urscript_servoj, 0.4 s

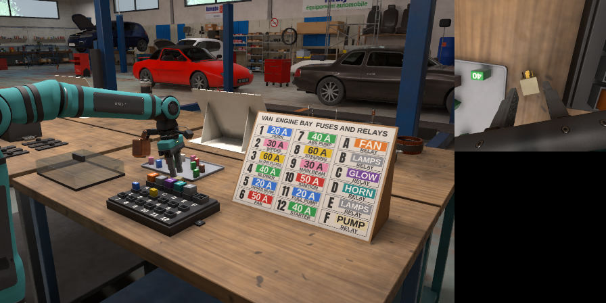R joints -1 -2 104 -8 76 -110, 643 -24 50, 6 -14 -99, -92 -39 0, 40. Base. Camera -165 -961 483, 72 63 -28, 65 -76 -1
servoj([-0.0132, -0.0415, 1.8086, -0.1472, 1.3199, -1.9281])
rq_move(162)
set_base([0.000, 0.000, 0.0000])

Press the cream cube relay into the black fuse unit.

servoj([-0.1657, -0.0822, 1.8946, -0.4987, 1.2434, -1.6715])
set_base([0.000, 0.000, -0.0001])
